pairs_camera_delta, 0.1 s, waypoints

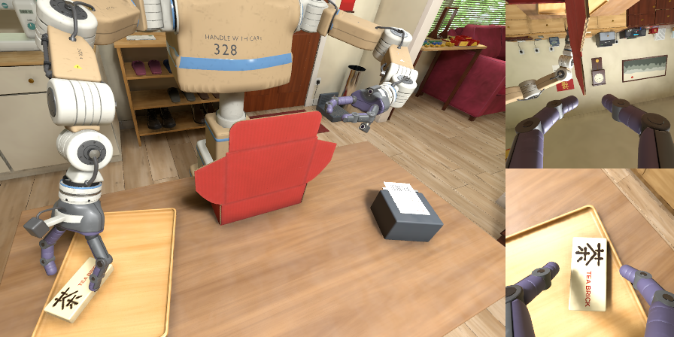R -324 192 464, -21 96 18, -96 -24 16, 73, tips 0 -45 146, 0 44 147. L 191 -122 573, -82 35 -46, 58 52 -63, 28, tips 0 23 146, 0 -22 146. Base. Camera 1353, 9 -77 -64

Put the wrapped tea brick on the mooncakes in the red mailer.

R: position x=+1 y=+0 z=+1 grip=+1 thumb thumb_x=+0 thumb_y=+0 thumb_z=+0 index index_x=+0 index_y=+0 index_z=+0 | L: position x=+0 y=+0 z=+0 rotation rx=-0.2 ry=+0.3 rz=-0.2 grip=+1 thumb thumb_x=+0 thumb_y=+0 thumb_z=+0 index index_x=+0 index_y=+0 index_z=+0 | base forward=+0 left=+0 turn_left=+0.0
